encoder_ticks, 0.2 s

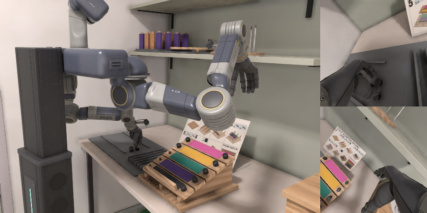R joints 82 91 -45 93 86 -98 10, 429 -426 453, 0 0 -100, 100 0 0, 96, tips 15 -12 123, 21 106 124, 4 106 125, -13 107 122, -28 104 102. L joints 51 49 -94 88 14 -72 73, 539 228 46, 0 0 -100, -91 -42 0, 32, tips 15 -23 125, 23 -70 125, 6 -70 125, -10 -40 66, -21 -39 60. Torso joints 619. Base. Camera -504 -848 604, 74 64 -21, 66 -75 2
2977,3084,1535,3103,3029,929,2156,96,15,-12,123,21,106,124,4,106,125,-13,107,122,-28,104,102,2628,2608,973,3048,2206,1234,2877,32,15,-23,125,23,-70,125,6,-70,125,-10,-40,66,-21,-39,60,619,0,0,2048

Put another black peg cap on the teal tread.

2977,3083,1535,3103,3029,929,2156,96,15,-12,123,21,106,124,4,106,125,-13,107,122,-28,104,102,2624,2591,968,3025,2187,1250,2887,32,15,-23,125,23,-70,125,6,-70,125,-10,-40,66,-21,-39,60,619,0,0,2048
